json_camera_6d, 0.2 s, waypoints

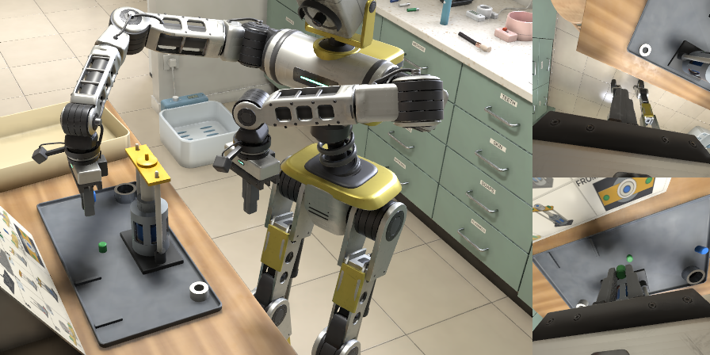R -377 62 1594, -5 84 53, -40 -51 77, 17. L -31 55 1453, -3 85 53, -62 -43 65, 0. Camera 1909, 4 -84 -54
{"right": {"position": [-0.377, 0.062, 1.594], "rotation": [-0.916, 0.177, -0.359, -0.398, -0.506, 0.765], "gripper": 0.017}, "left": {"position": [-0.031, 0.055, 1.453], "rotation": [-0.781, 0.308, -0.544, -0.624, -0.432, 0.651], "gripper": 0.000}}

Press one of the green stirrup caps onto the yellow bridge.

{"right": {"position": [-0.350, 0.025, 1.557], "rotation": [-0.916, 0.182, -0.357, -0.398, -0.507, 0.764], "gripper": 0.000}, "left": {"position": [-0.031, 0.055, 1.453], "rotation": [-0.781, 0.307, -0.544, -0.624, -0.432, 0.652], "gripper": 0.000}}
